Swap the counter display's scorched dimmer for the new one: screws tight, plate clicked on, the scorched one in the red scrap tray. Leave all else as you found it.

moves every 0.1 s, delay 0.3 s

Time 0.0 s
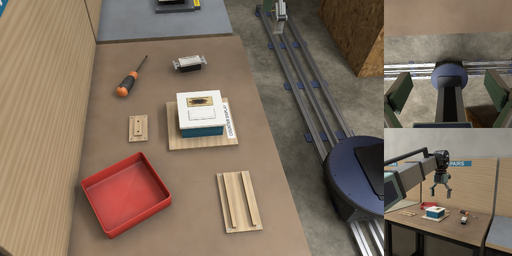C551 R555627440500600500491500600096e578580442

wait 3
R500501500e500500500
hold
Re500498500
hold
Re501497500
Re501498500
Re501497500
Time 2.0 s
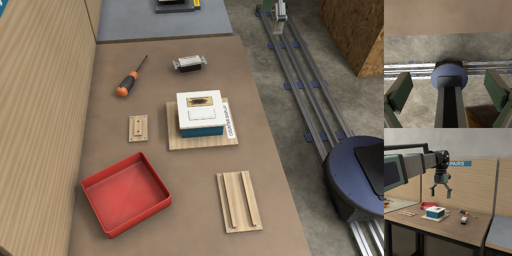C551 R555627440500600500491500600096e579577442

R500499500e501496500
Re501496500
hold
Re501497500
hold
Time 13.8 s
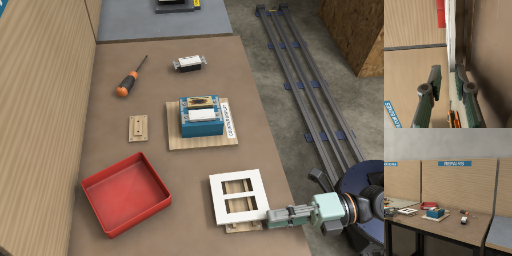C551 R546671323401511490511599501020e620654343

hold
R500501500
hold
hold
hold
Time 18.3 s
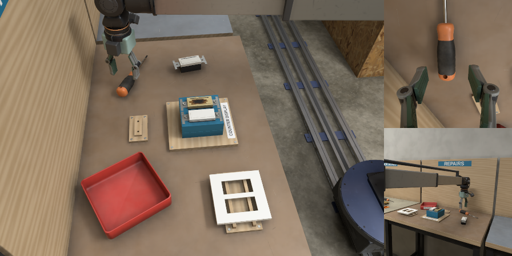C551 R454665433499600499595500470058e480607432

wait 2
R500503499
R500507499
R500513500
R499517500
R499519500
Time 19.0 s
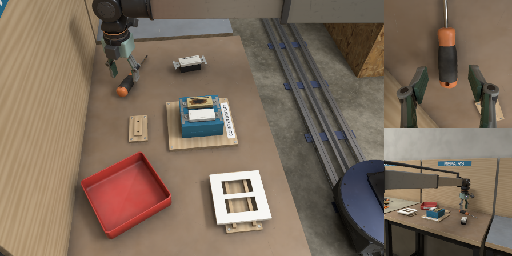C551 R454667434500600500595500470058e479609432

R500519500
R500516500
R500511500
R500506500
hold
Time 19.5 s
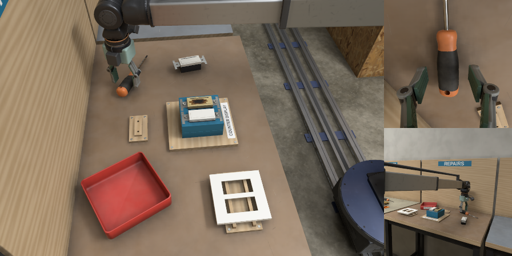C551 R454673434500600500595500470058e479615432

hold
R500500500500500500460
R500500500500500500460
R500500500500500500460
R500500500500500500460
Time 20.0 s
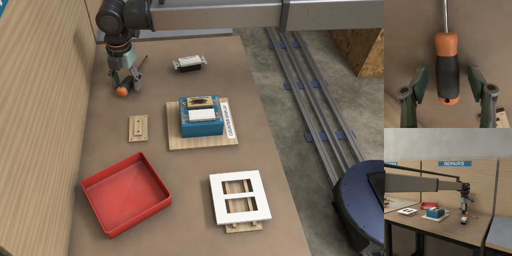C551 R454675434500600500595500470058e479616432

R500500500500500500462
hold
hold
hold
hold
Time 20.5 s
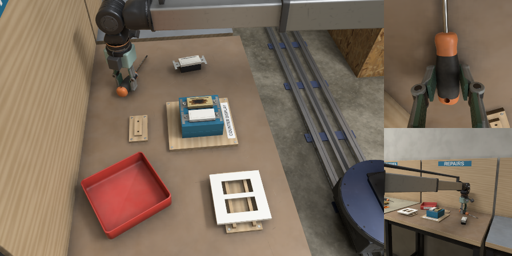C551 R454675434500600500595500470032e479616432

hold
R500495500
R501488500500499500500
R509476501500495501500
R520466503500488502500
R539460506501476503500
R555460508502466504500
R566464509502459504500
R572470510502456503500
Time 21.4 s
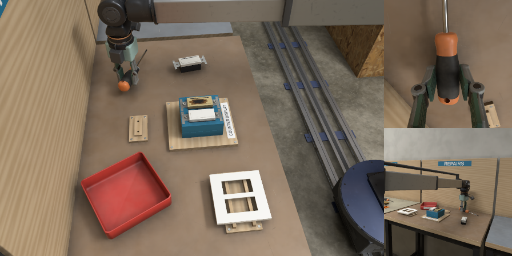C551 R459667434498600500598502480032e485608432

R573479510503454502500
R573485510503454502500
R573492509504454501500
R573497510504454501500
R573501510504454500500
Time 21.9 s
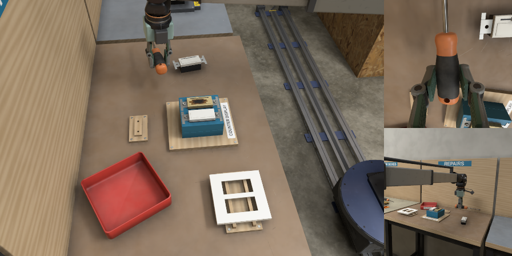C551 R486655438493600500593506537032e514598435

R574504510504454499500
R574510510503455498500
R574515510503455498500
R574523510502455497500
R572529510502456496500
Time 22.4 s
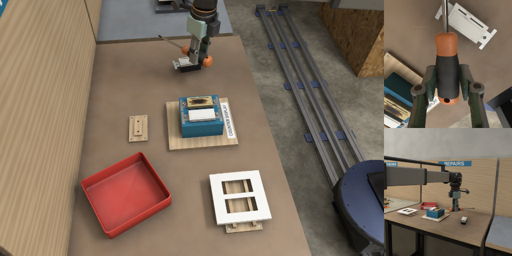C551 R514656441493600501555503584032e543599438

R566535508501460495500
R555538507501466494500
R537534505500477495500
R520528503500487497500
R508519501
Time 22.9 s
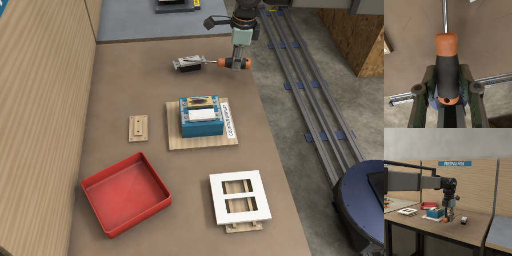C551 R541667445497600500502500600032e567608440

R503513500
hold
R500503500
hold
hold
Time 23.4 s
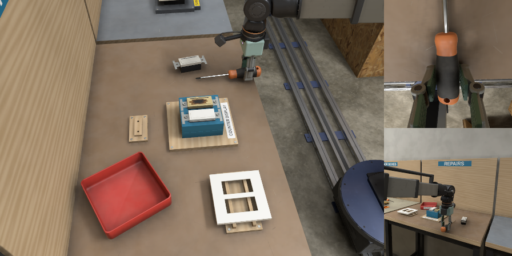C551 R546675446500600500490500600032e570615441

R500500500500500500515
hold
hold
hold
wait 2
R500500500500500501500
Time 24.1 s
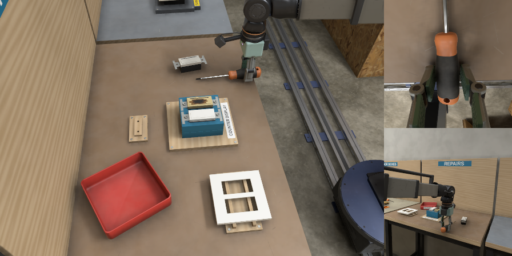C551 R546675446500600500490500600048e570615441

R500501500500500504500
R499500500499500508500
R499500500498500516500
R499500500497500524500
R499499500497500531500
R500499500497500535500
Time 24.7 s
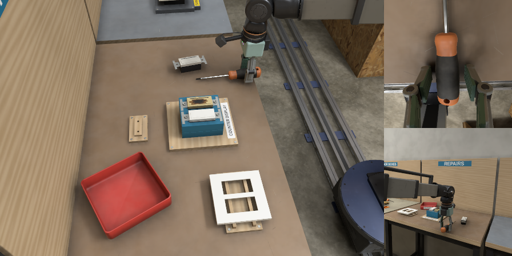C551 R546675446495600499490500600047e574615441

R499498500496501537500
R499498499496500538500
R499498500496500538500
R500498500496500537500
R500499501497501534500
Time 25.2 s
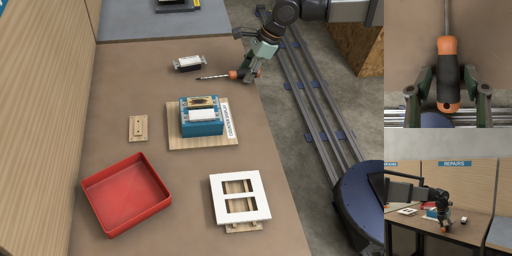C551 R545676445456589495490501599047e597621442

R501499502497501529500
R501500503498502525500
R501500502498501522500
R501501501498501521500
R500501501498501520500
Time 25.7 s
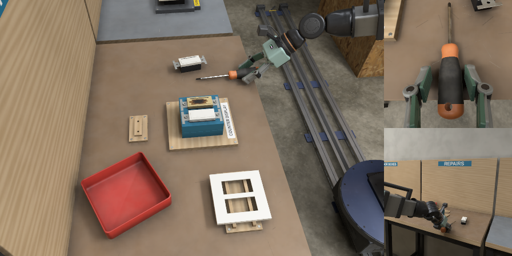C551 R545675445423563491489501599047e612631443

R500501502498501520500
R500502501498501521500
R500502501498500523500
R500501502498501524500
R500500503499501522500
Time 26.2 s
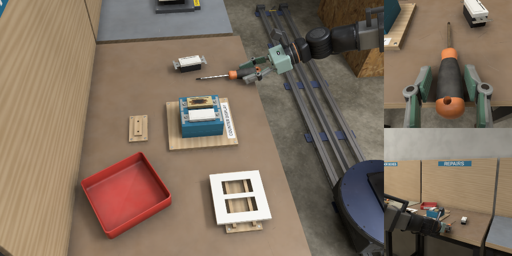C551 R545676445408539490490501599047e619643444

R500500503499501517500
hold
R500500501500501505460
R501500500500500502460
R500500500500500501460
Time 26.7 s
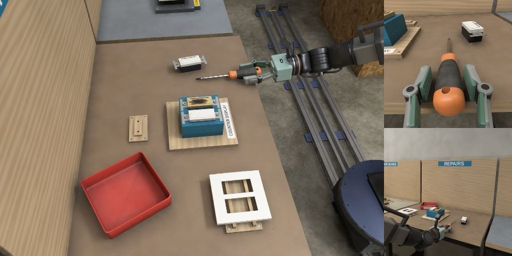C551 R545676445401511490490500600047e622657444

R500500500500500500464
R500500500500500500500
hold
hold
hold
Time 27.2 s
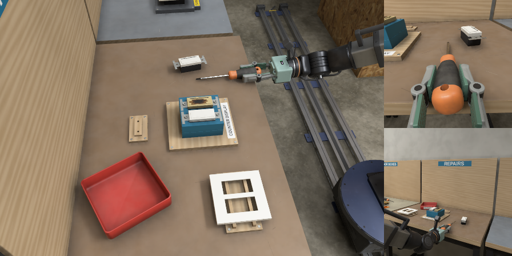C551 R546676445401507490490500600032e622659444

R500494500
R500487500
R499475498497499501500
R498465496493497501500
R495458491484492500500
R491454486475487499500
R489455482468483496500
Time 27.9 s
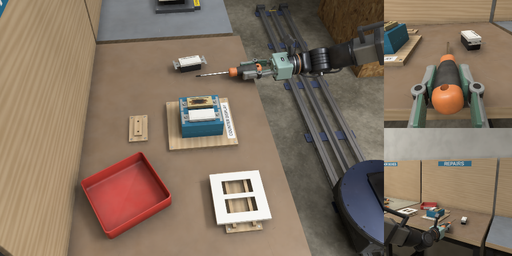C551 R545671445401506489490502599032e622654444

R488457479464480493500
R487460478463479488500
R487462477464479483500
R487465478466479477500
R488467478469481472500
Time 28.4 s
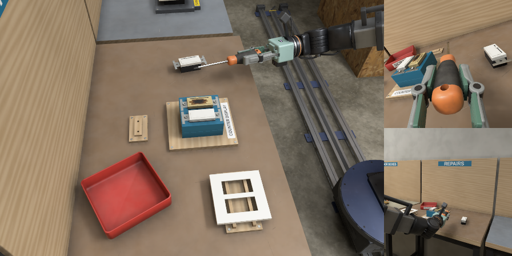C551 R542655439405503470473536589032e618644448

R488469479471483467500
R488471479474485463500
R488473479477489459500
R487475479480492456500
R487477479484497453500
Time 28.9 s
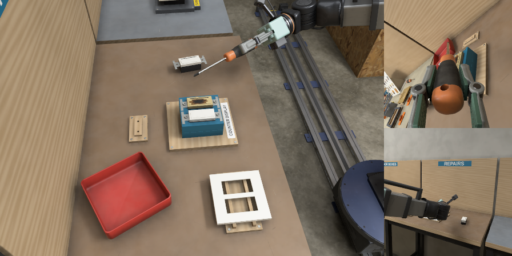C551 R537642431419514443473578557032e607629454

R487478479487501451500
R488479480491507449500
R488479480494512448500
R488480480497518448500
R487481481500523449500
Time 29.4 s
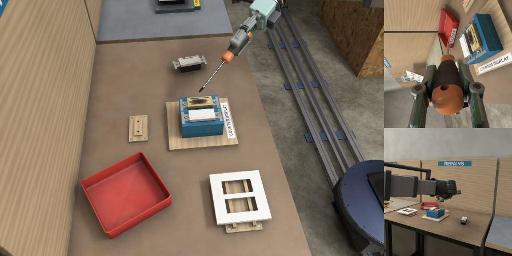C551 R531632422441541431523591535032e591609454

R487483481503529450500
R487485482507534452500
R487487482510539454500
R488488482513543457500
R488490483515547462500
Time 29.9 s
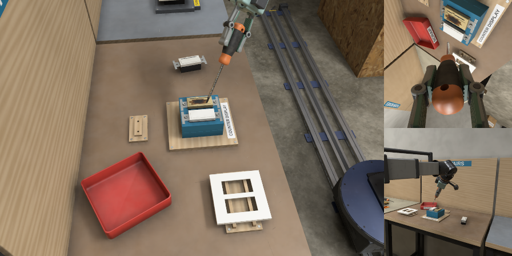C551 R527625415464573442582554517032e573587444

R488493483518549466500
R488495484520551471500
R489497485522551476500
R491498487520543483500
R494499490516533489500
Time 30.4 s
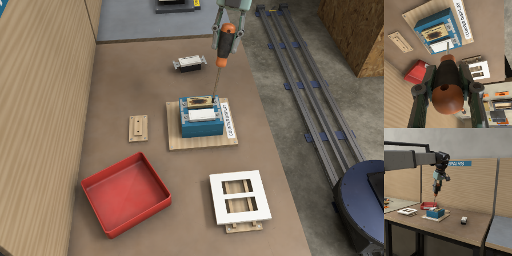C551 R522621408486595473594505468032e556572424

R496499494510521494500
hold
hold
hold
R500500500
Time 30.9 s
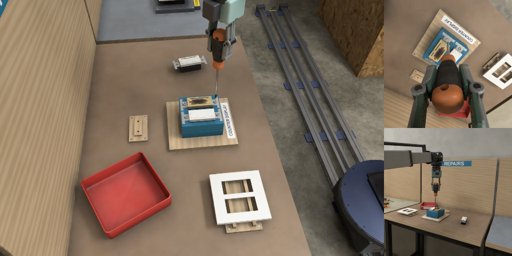C551 R519621404499600500567500426032e544568405

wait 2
R500503500
R500506500
R499508500
R499509500499500500500
R499510500
R500511500499496500500
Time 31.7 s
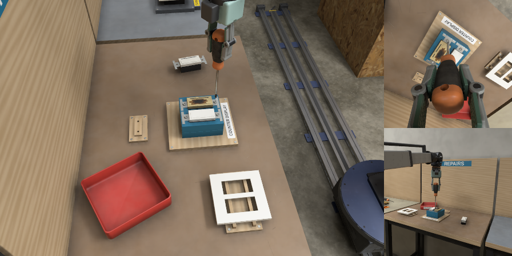C551 R519622404500600500567500425032e543569405

R500509500500475500500
R500505500500451500500
R500503500500431500500
R500503500500421500500
R500503500500417500500
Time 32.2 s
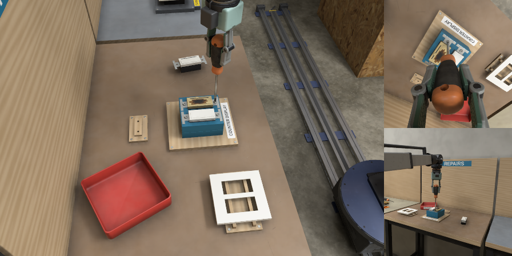C551 R518625404499600499575500434032e543572405

R500503500500416500500
R500502500500415500500
R499502500500415499500
R499502500500415499500
R499502500500415500500
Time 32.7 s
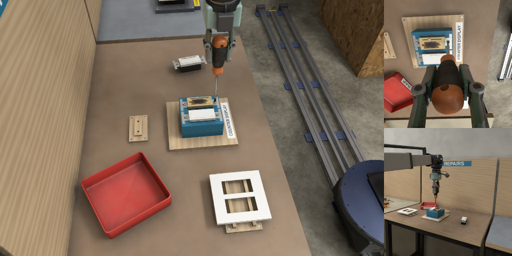C551 R519625404500600499598500520032e543572405

R500502500500415500500
R500502500500415500500
R500502500500416500500
R500502500500416500500
R500502499500416500500
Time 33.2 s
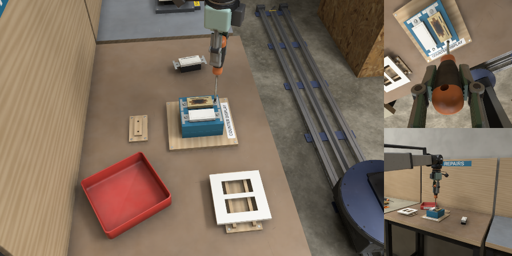C551 R518625404501600500513500599032e542572405

R500502499500415500500
R500502499500415500500
R500502500500415500500
R500502500500415500500
R500502500500415500500
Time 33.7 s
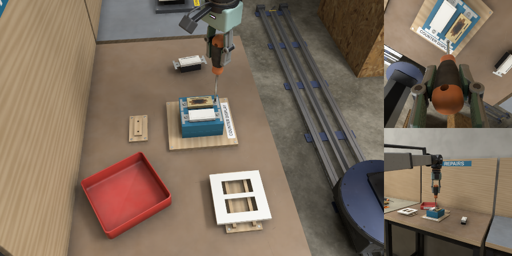C551 R518625404501600501416500555032e543572405

R500502500500415500500
R500502500500420500500
R500502500500440500500
hold
hold
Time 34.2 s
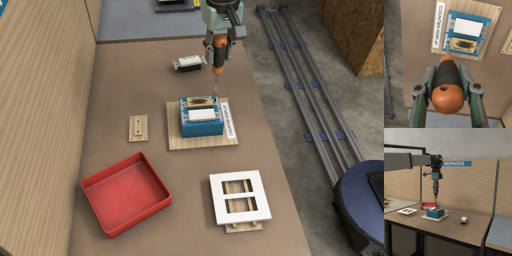C551 R519625404500600501414500448032e543572405

hold
hold
hold
R500499500
R500495500500504500500
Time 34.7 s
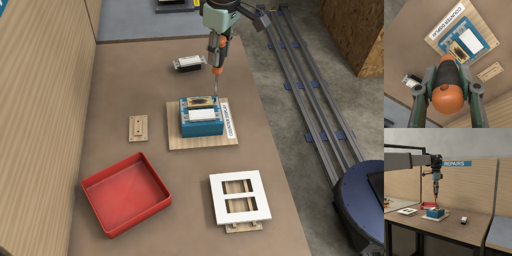C551 R519625404499600501442500418032e544572405

R500495500500525500500
R500495499500549501500
R500498499500569500500
R499499500500578500500
R499499500500582500500
R500500500500583500500
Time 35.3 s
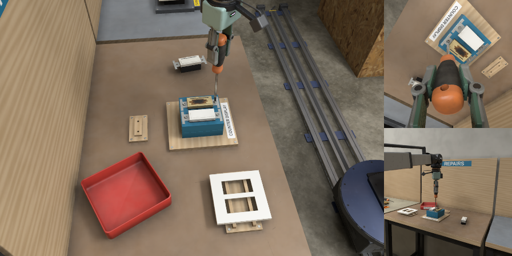C551 R519624404499600501421500438032e544571404

R500500500500584500500
R500500500500584500500
R500500500500584500500
R500500500500584500500
R500500500500584500500
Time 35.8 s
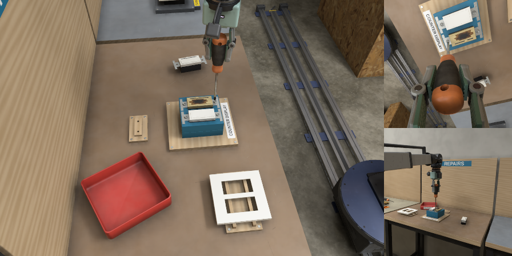C551 R518624403500600501409500541032e543571404

R500500500500584500500
R500499501500584500500
R500499501500584500500
R500499500500585500500
R500500500500585500500
